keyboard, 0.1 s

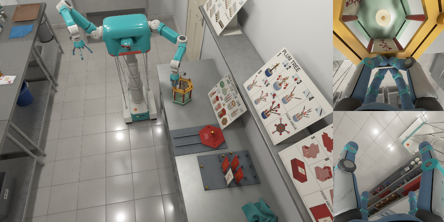R -701 1167 1450, 0 100 0, 98 0 18, 126, tips 0 -73 123, 72 0 123, 0 72 123, -72 0 123. L 72 1397 1304, 0 99 -12, 80 -7 -59, 5, tips 0 9 123, 10 0 123, 0 -9 123, -9 0 123. Base. Camera 2451, 0 81 59, 100 0 0

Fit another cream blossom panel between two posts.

L> z6 thumb 0 2 0 index 2 0 0 middle 0 -2 0 ring -2 0 0
